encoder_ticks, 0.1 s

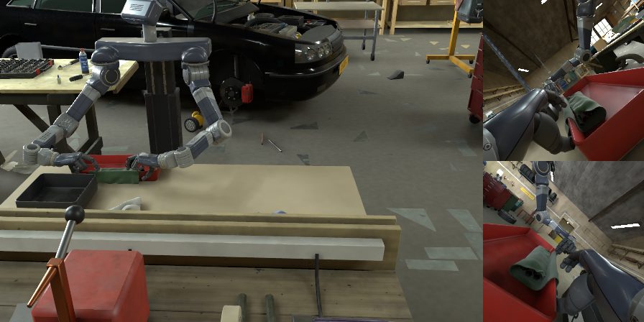R joints 47 50 -55 50 113 -98 -100, 502 -192 872, 1 62 -79, -7 78 62, 60, tips 15 9 124, 24 84 125, 6 84 125, -10 40 66, -21 39 60. L joints 29 45 -59 60 113 -80 -90, 483 1 870, -10 -61 -79, 14 78 -62, 60, tips 15 -9 124, 24 -84 125, 6 -84 125, -10 -40 66, -22 -39 59. Torso joints 558. Base. Camera 2220 527 1744, -90 -5 -43, -5 100 -1
2577,2614,1419,2618,3337,938,906,60,15,9,124,24,84,125,6,84,125,-10,40,66,-21,39,60,2374,2564,1375,2728,3331,1135,1023,60,15,-9,124,24,-84,125,6,-84,125,-10,-40,66,-22,-39,59,558,0,0,2048

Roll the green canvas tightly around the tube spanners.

2587,2589,1418,2650,3324,965,912,60,15,10,124,24,85,125,6,84,125,-10,40,66,-21,39,60,2366,2561,1376,2729,3329,1143,1023,61,15,-9,124,24,-84,125,6,-85,125,-10,-40,66,-21,-39,59,558,0,0,2048
